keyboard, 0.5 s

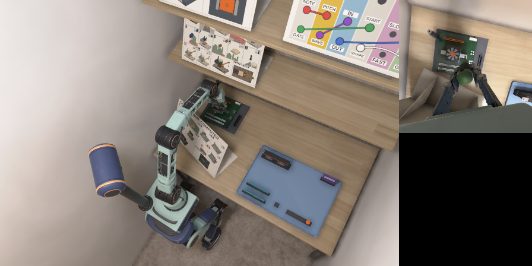R -184 1605 921, 11 98 17, 99 -9 -11, 31. Base. Camera 1800, -18 89 42, 98 19 0

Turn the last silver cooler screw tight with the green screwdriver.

> a5 r1 w4 i7 e61 j12 x7
